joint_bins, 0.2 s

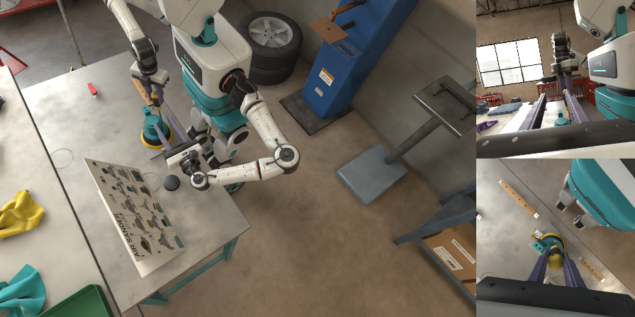R joints 131 13 -102 110 -52 76 53, 308 4 241, 0 0 -100, -58 82 0, 33. L joints 105 86 -118 113 5 65 -106, 354 177 307, -1 -100 6, -100 1 0, 48. Torso joints 396. Base. Camera 536 782 1203, -33 -34 -88, -82 57 8

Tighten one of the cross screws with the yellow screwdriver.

115 130 141 127 119 141 47 0 128 128 128 128 128 128 129 95 127 128 128 128
